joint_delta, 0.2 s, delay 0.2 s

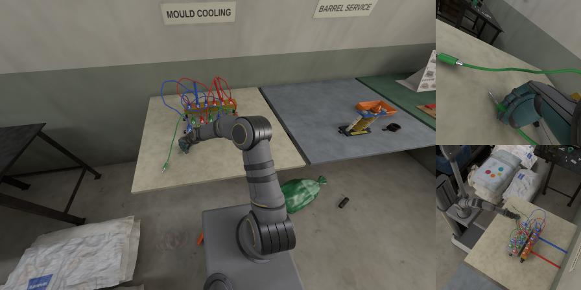R joints -1 47 27 94 4 8 -30, 534 258 12, -1 8 -100, 75 66 4, 8, tips 14 29 104, 20 52 105, 5 49 105. Torso joints 559. Base. Head -9 52. Camera 12 146 676, 62 -9 -78, -15 -99 0

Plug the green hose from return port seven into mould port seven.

R152419156529489486624492t501522491i499488496m500490495 B500500500
